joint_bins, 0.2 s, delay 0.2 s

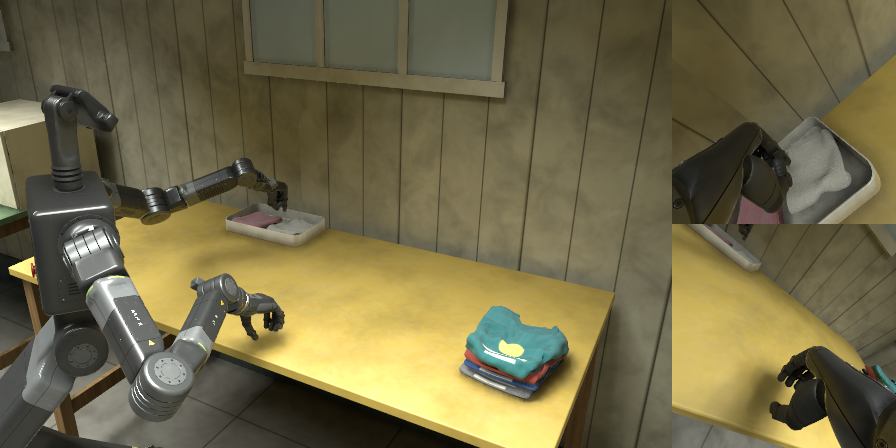R joints 19 63 -36 137 32 -57 38, 381 -192 48, 15 8 -98, 89 42 17, 30, tips 15 24 125, 21 69 126, 4 69 125, -12 70 121, -27 72 109. L joints 56 37 -32 72 20 -69 39, 675 406 104, 19 9 -98, -89 -41 -21, 0, tips 21 -44 91, 16 -59 127, 6 -43 81, -10 -39 69, -22 -38 61. Torso joints 267. Base. Camera -31 -1491 905, 40 83 -39, 90 -44 -2

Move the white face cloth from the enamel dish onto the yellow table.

128 128 128 128 128 128 128 79 128 128 128 128 128 128 128 128 128 128 128 128 128 128 128 128 128 128 128 128 128 128 255 128 133 127 129 126 127 128 117 128 128 111 130 126 99 128 128 128 128 128
